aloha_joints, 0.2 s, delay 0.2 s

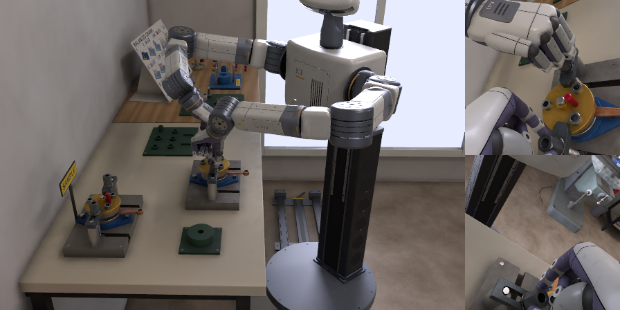R joints 102 42 -102 104 134 -77 -83, 417 -112 127, 0 0 -100, -73 68 0, 8, tips 15 30 124, 17 62 125, 7 44 72, -10 40 63, -21 39 57. L joints 101 30 -101 97 119 -52 -35, 499 -5 129, -1 1 -100, 4 100 1, 7, tips 15 -30 124, 15 -61 125, 6 -44 71, -10 -40 63, -21 -40 57. Torso joints 645. Camera 1179 1046 842, -51 -71 -48, -81 59 -1
[1.761, 0.525, -1.767, 1.694, 2.079, -0.903, -0.608, 0.07, 0.015, -0.030, 0.124, 0.015, -0.061, 0.125, 0.006, -0.044, 0.071, -0.010, -0.040, 0.063, -0.021, -0.040, 0.057, 1.773, 0.736, -1.785, 1.816, 2.342, -1.345, -1.445, 0.08, 0.015, 0.030, 0.124, 0.017, 0.062, 0.125, 0.007, 0.044, 0.072, -0.010, 0.040, 0.063, -0.021, 0.039, 0.057, 0.645]

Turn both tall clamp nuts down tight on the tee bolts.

[1.635, 0.311, -1.612, 1.316, 2.278, -1.483, -1.449, 0.00, 0.016, -0.044, 0.119, 0.018, -0.045, 0.120, 0.006, -0.044, 0.067, -0.010, -0.040, 0.060, -0.021, -0.040, 0.054, 1.942, 0.938, -1.955, 2.093, 2.112, -0.848, -0.671, 0.00, 0.017, 0.044, 0.120, 0.018, 0.048, 0.121, 0.007, 0.044, 0.067, -0.010, 0.040, 0.059, -0.021, 0.039, 0.055, 0.643]
